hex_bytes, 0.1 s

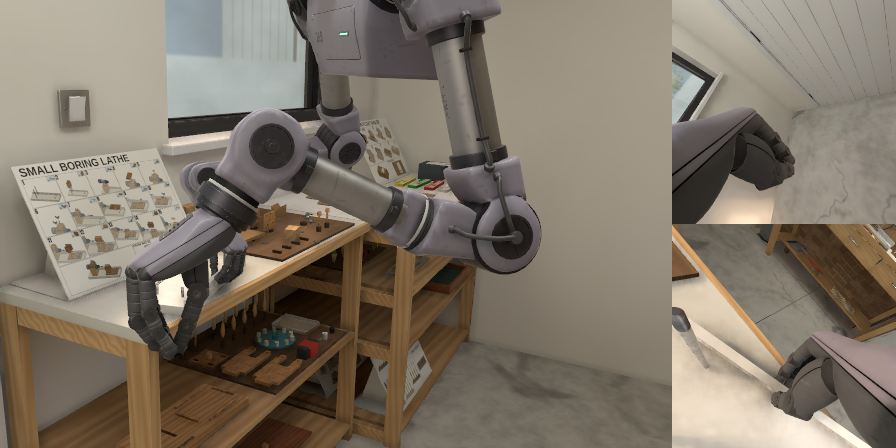R -239 462 1300, -28 96 5, 94 29 -17, 7, tips 15 34 124, 21 56 126, 5 57 125, -11 55 122, -29 51 109. L -156 280 578, 8 99 -15, 96 -4 26, 0, tips 15 -41 124, 21 -51 126, 5 -50 125, -11 -51 122, -29 -52 109. Base. Camera 493, 1 25 97, 100 -4 0

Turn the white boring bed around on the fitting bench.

8017E77C585D7FB815FFF800800800800800800800800800800800800800800800800800800800800800FFF800800800800800800800800800800800800800800800800800800
